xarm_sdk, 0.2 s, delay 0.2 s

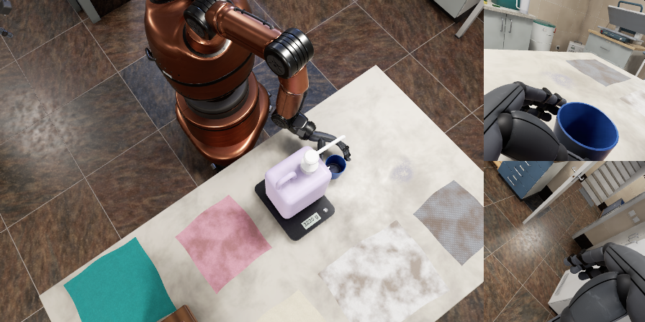R 552 84 1403, 0 0 -100, 100 0 0, 81, tips 13 -10 103, 18 89 104, 3 90 105, -11 90 102. L -57 689 935, 30 86 -42, 95 -32 1, 79, tips 13 6 105, 18 -85 105, 3 -85 105, -10 -85 102. Camera 358 931 2163, -14 -32 -94, -82 57 -7
right.set_servo_cartesian([552.3, 84.1, 1403.1, -180.0, 0.0, 89.9])
right.set_gripper_position(850)
right.move_thumb(12.5, -10.3, 103.3)
right.move_index(17.8, 89.0, 104.3)
right.move_middle(3.3, 89.6, 105.3)
right.move_ring(-10.6, 89.9, 102.2)
left.set_servo_cartesian([-56.7, 689.3, 934.6, 178.3, -65.2, 72.8])
left.set_gripper_position(829)
left.move_thumb(12.8, 6.1, 104.6)
left.move_index(17.7, -85.2, 105.2)
left.move_middle(3.4, -84.9, 105.2)
left.move_ring(-10.3, -85.3, 102.1)

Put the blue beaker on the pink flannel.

right.set_servo_cartesian([552.4, 84.1, 1403.1, -180.0, 0.0, 89.9])
left.set_servo_cartesian([-51.5, 701.8, 929.3, 178.2, -65.2, 72.9])
left.set_gripper_position(824)
left.move_thumb(13.0, 6.2, 104.8)
left.move_index(17.7, -84.6, 105.4)
left.move_middle(3.3, -84.8, 105.2)
left.move_ring(-10.4, -85.1, 102.3)
